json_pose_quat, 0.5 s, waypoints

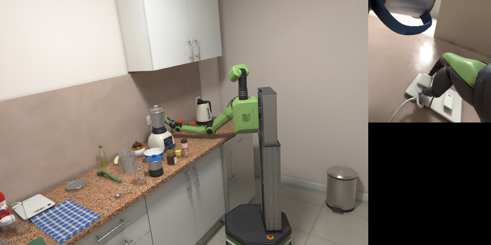R 789 -341 1074, 98 -17 -6, 8 14 99, 23, tips 13 18 124, 15 67 125, 6 46 63, -10 43 56. Base. Camera 204 1904 1703, 14 -95 -29, -99 -11 -11
{"arm": {"position": [0.789, -0.341, 1.074], "rotation": [0.556, 0.520, 0.510, 0.401], "gripper": 0.023, "thumb": [0.013, 0.018, 0.124], "index": [0.015, 0.067, 0.125], "middle": [0.006, 0.046, 0.063], "ring": [-0.010, 0.043, 0.056]}, "base": [0.000, 0.000, 0.000]}

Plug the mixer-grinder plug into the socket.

{"arm": {"position": [0.794, -0.344, 1.074], "rotation": [0.559, 0.522, 0.508, 0.397], "gripper": 0.008, "thumb": [0.017, 0.046, 0.117], "index": [0.019, 0.041, 0.115], "middle": [0.006, 0.046, 0.062]}}
